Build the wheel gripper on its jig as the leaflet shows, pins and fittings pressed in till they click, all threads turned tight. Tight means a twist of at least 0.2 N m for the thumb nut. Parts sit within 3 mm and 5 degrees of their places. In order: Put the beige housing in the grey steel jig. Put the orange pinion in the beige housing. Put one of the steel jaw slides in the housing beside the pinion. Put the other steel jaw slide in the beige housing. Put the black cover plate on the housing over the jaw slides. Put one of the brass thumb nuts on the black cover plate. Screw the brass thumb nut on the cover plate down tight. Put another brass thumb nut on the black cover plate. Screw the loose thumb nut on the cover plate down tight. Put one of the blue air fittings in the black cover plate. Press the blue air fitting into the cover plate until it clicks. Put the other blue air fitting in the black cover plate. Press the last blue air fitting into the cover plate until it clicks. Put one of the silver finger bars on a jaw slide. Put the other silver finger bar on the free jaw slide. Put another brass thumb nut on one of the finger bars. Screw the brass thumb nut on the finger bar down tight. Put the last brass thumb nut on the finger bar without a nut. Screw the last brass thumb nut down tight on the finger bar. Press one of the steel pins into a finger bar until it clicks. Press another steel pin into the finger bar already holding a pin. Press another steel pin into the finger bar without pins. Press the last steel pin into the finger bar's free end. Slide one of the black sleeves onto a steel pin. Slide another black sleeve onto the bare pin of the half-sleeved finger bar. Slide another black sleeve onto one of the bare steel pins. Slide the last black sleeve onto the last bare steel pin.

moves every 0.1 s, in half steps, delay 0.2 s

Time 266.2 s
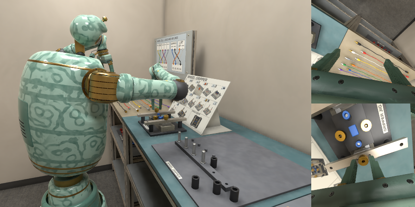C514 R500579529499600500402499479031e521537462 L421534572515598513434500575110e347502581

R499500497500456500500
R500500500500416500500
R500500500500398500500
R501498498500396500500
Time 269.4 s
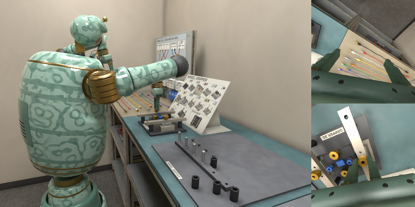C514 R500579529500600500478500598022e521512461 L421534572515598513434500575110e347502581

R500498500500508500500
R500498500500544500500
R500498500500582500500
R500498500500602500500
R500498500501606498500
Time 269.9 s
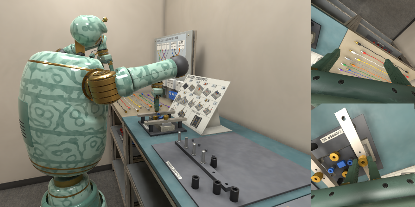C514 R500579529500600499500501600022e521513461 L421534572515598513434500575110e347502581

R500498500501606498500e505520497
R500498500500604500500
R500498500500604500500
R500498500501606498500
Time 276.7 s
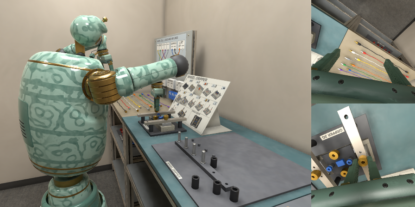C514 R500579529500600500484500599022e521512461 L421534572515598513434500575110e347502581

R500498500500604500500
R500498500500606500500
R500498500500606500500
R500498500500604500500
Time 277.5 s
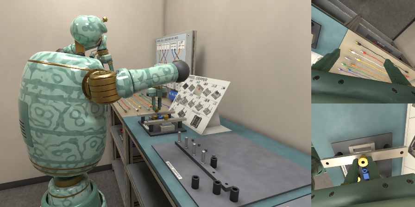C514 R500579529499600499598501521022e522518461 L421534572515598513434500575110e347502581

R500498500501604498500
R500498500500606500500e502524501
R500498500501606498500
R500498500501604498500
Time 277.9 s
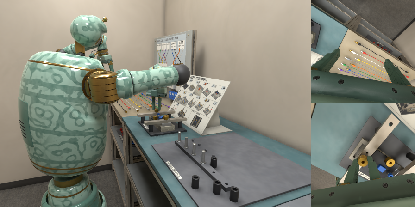C514 R500579529499600500584500445022e523522460 L421534572515598513434500575110e347502581

R500498500500604500500
R500498500500604500500
R500498500500606500500
R500498500500606500500
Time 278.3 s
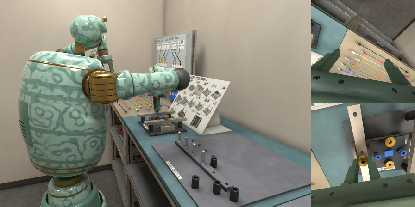C514 R500579529499600500521500402022e523526460 L421534572515598513434500575110e347502581

R500498500500604500500
R500498500500604500500e497528503
R500496500500606500500
R500496500500606500500
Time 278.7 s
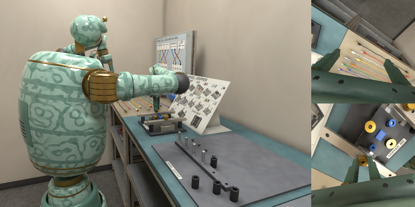C514 R500580529499600500446499416022e523531461 L421534572515598513434500575110e347502581

R500496500500604500500
R500496500500580500500
R500496500500540500500
hold
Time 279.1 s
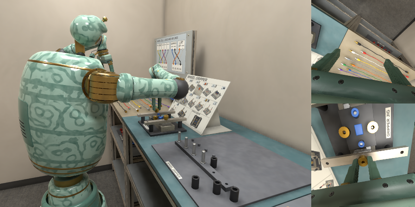C514 R500580529499600499404499473022e522536461 L421534572515598513434500575110e347502581

hold
R500496500501498498510
R500496500501498498509
R498498499
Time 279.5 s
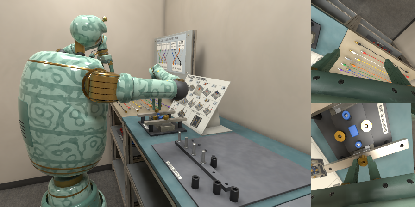C514 R500579529500600499403500477032e522536461 L421534572515598513434500575110e347502581

hold
R498500499500492500500
R498500499499456502500
R499500497499418502500
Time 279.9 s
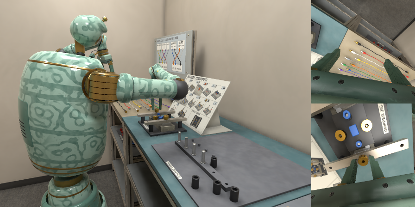C514 R500579529500600499403500475031e522536462 L421534572515598513434500575110e347502581

R501498498500400500500
R501498498500396500500
R500498500500394500500
R500498500500394500500e501484498
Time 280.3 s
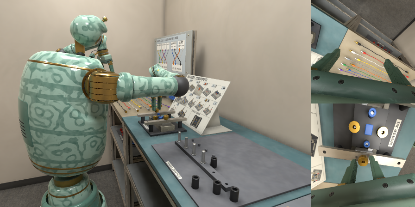C514 R500579529500600499449499414031e522531461 L421534572515598513434500575110e347502581

R498498499500396500500
R499500497500396500500
R501500498500394500500
R501500498499394502500
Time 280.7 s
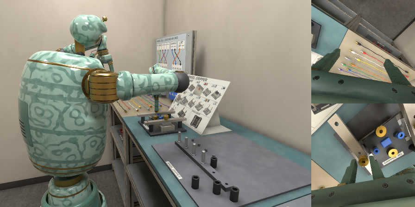C514 R500579529500600499515499401031e522527461 L421534572515598513434500575110e347502581

R498498499499396502500
R498498499502396501500
R500498500502396501500
R501498498500396500500
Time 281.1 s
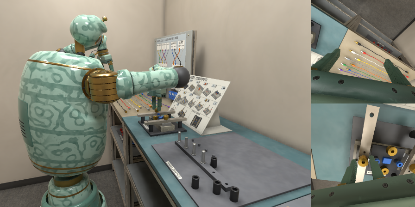C514 R500579529500600500581500441031e522522461 L421534572515598513434500575110e347502581

R499498497500394500500
R498498499500394500500
R500500500500394500500
R500500500500396500500
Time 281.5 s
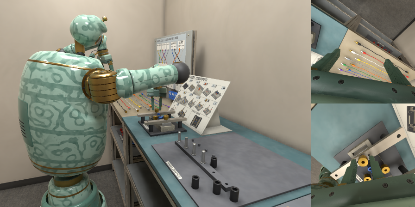C514 R500579529500600500599500515031e522518460 L421534572515598513434500575110e347502581

R500498500499396502500
R501498498499396502500
R501498498500394500500e501494498
R499500497500394500500
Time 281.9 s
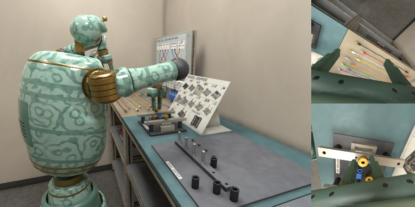C514 R500579529499600500559501581031e521514461 L421534572515598513434500575110e347502581

R500498500500396500500
R500498500500402500500
R499500497500438500500
R498498499500478500500
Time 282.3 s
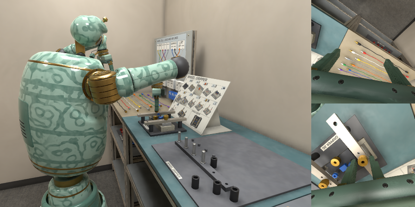C514 R500579529500600500487500599031e521512461 L421534572515598513434500575110e347502581

R500498500
hold
R498500499500500500469
hold
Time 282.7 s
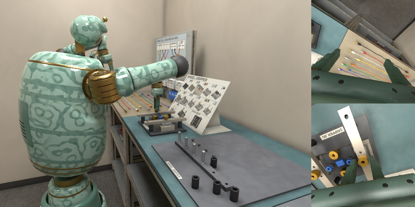C514 R500579529500600500477500597030e521512461 L421534572515598513434500575110e347502581

hold
hold
R500500500500508500500
R500500500500544500500
R500500500500584500500
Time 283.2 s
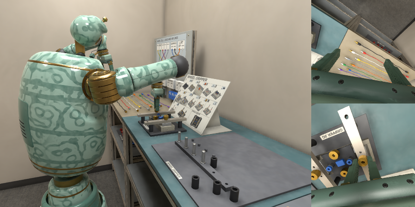C514 R500579529500600500477500597022e521512461 L421534572515598513434500575110e347502581

R500500500500602500500
R500500500500604500500
R500500500500604500500
R500500500500606500500
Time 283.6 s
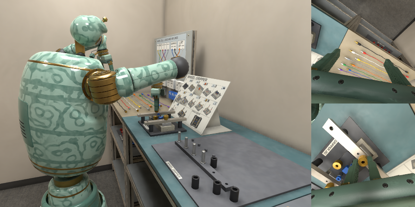C514 R500579529500600500537501593022e521514461 L421534572515598513434500575110e347502581

R500500500500606500500
R500498500501606498500
R500498500501604498500e502520501
R500498500500604500500
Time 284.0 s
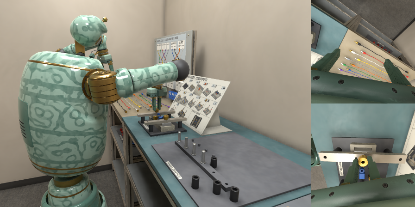C514 R500579529499600500592501540022e522517461 L421534572515598513434500575110e347502581

R500498500501606498500
R500498500501606498500
R500498500500604500500
R500498500501604498500
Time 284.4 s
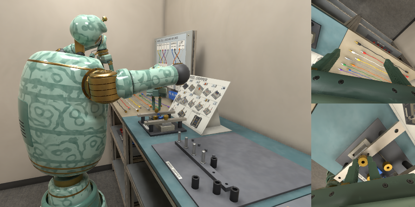C514 R500579529499600499593500463022e522521460 L421534572515598513434500575110e347502581

R500498500501606498500
R500498500501606498500
R500498500500606500500
R500498500500604500500e499528502
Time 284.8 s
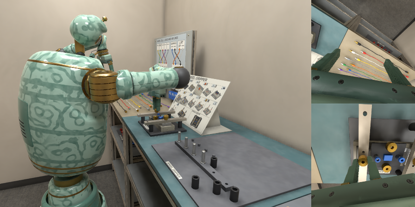C514 R500580529499600500540500408022e523525460 L421534572515598513434500575110e347502581

R500498500500604500500
R500498500500606500500
R500498500500606500500
R500498500500604500500
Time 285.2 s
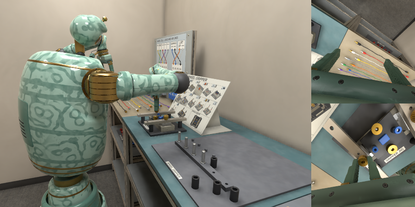C514 R500580529500600499463499407022e523531461 L421534572515598513434500575110e347502581

R500498500500604500500
R500498500500598500500
R500498500502562501500
R500498500502522501500
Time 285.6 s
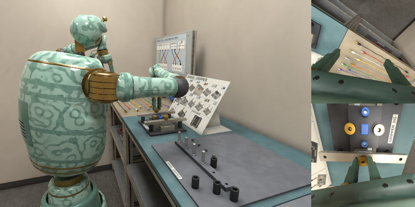C514 R500580529500600499409499460022e522535461 L421534572515598513434500575110e347502581

hold
hold
R500498500500500500510
R500498500500500500509
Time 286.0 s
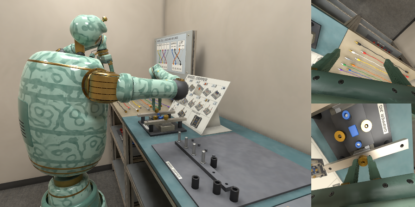C514 R500580529499600499403499477022e522536461 L421534572515598513434500575110e347502581

hold
hold
R498498499500476500500
R498498499500434500500
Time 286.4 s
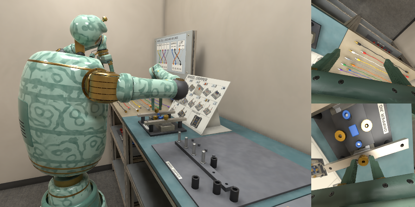C514 R500580529499600499403499477031e522536461 L421534572515598513434500575110e347502581

R501500498500406500500
R501500498500396500500
R498498499500394500500
R498498499500394500500
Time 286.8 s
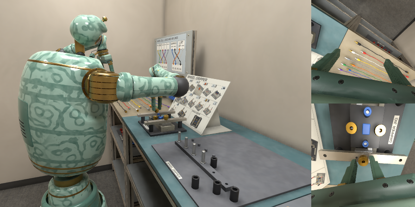C514 R500580529500600499441499419031e522531461 L421534572515598513434500575110e347502581

R500498500500396500500e503484499
R501500498500396500500
R499500497500396500500
R498498499500394500500
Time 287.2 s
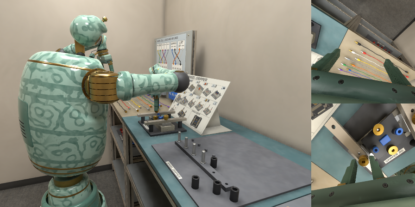C514 R500580529500600499505499400031e523527461 L421534572515598513434500575110e347502581

R498498499500394500500
R500498500499396502500
R501498498499396502500
R501498498500396500500
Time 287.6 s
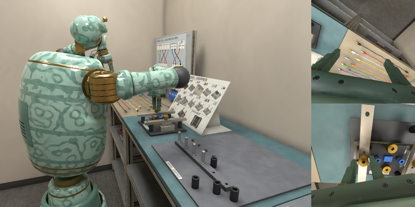C514 R500580529500600499574500433031e523522461 L421534572515598513434500575110e347502581

R501500498500394500500
R498500499500394500500
R498498499499396502500
R500498500499396502500
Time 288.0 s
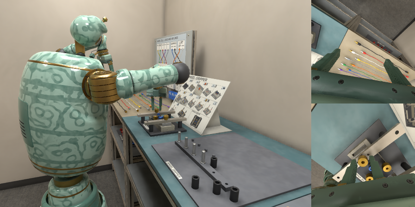C514 R500580529500600499600500506031e522518461 L421534572515598513434500575110e347502581

R500498500502396501500
R501500498502394501500
R501500498500418500500
R501498498500460500500
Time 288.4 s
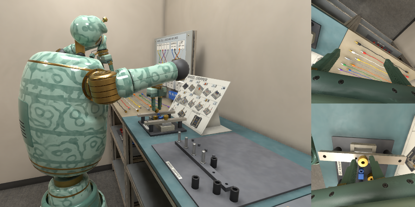C514 R500580529500600500567500575031e522515461 L421534572515598513434500575110e347502581

R498498499
hold
hold
hold
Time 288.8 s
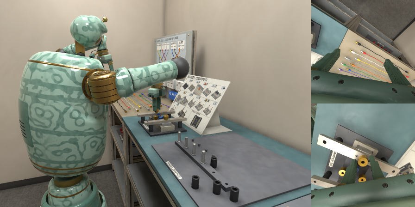C514 R500580529500600500553500585031e521514460 L421534572515598513434500575110e347502581

R500498500500500500469
hold
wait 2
R500498500500508500500
R500498500500544500500
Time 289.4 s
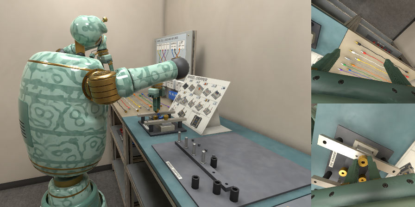C514 R500580529500600500552500585022e521514461 L421534572515598513434500575110e347502581

R500498500500584500500e501516503
R500498500500604500500
R500498500500608500500
R500498500500606500500
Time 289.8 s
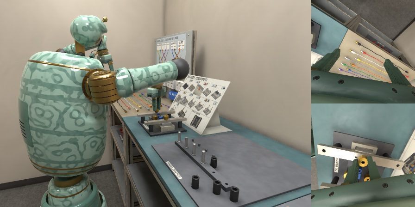C514 R500580529500600500583500556022e522516460 L421534572515598513434500575110e347502581

R500498500500606500500
R500498500500606500500
R500498500500606500500
R500498500500608500500e502522501
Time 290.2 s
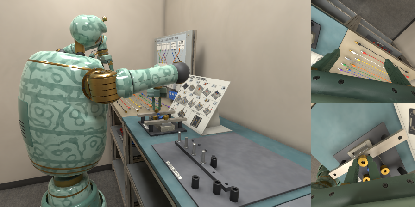C514 R500580529499600500598501480022e522520460 L421534572515598513434500575110e347502581

R500498500500608500500
R500498500500606500500
R500498500500606500500
R500498500501606498500
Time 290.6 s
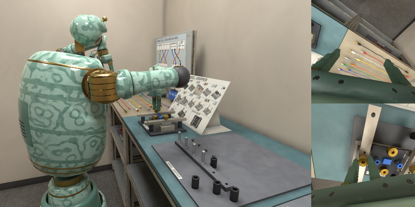C514 R500580529499600500554500416022e523524460 L421534572515598513434500575110e347502581

R500498500500604500500
R500498500500590500500
R500498500500576500500e499522504
R500498500500568500500
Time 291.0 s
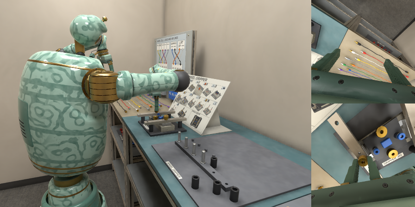C514 R500580529499600500480500402022e523528461 L421534572515598513434500575110e347502581

R500498500500562500500
R500498500500540500500
hold
hold
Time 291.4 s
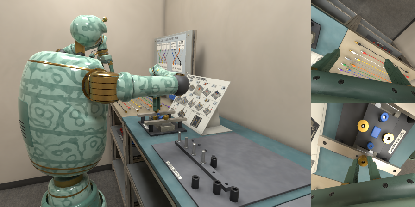C514 R500580529500600500438499422022e523532461 L421534572515598513434500575110e347502581

hold
R500498500500516500500
R500498500500532500500
R500498500500538500500
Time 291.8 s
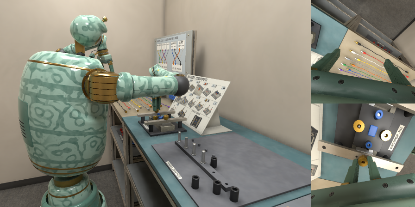C514 R500580529499600500435499424022e522532461 L421534572515598513434500575110e347502581

R500498500500536500500
R500498500500524500500
hold
hold
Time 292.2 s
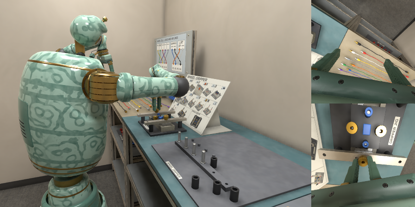C514 R500580529499600499419499442022e522533461 L421534572515598513434500575110e347502581

R500498500500504500510
hold
hold
hold
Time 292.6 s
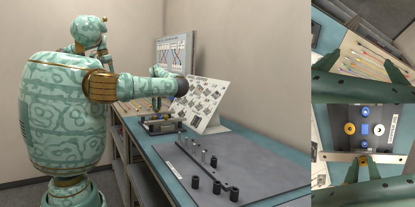C514 R500580529499600499418499443032e522533461 L421534572515598513434500575110e347502581

R499494497
R499478497
R501460490
R510458461
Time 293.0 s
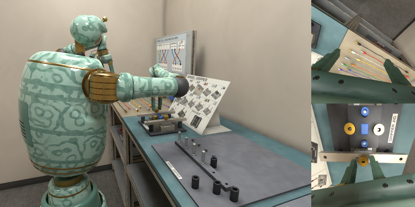C514 R500579529499600499417499444032e522532461 L421534572515598513434500575110e347502581

R522468431500498500497
R529484409
R533496397
R532502395
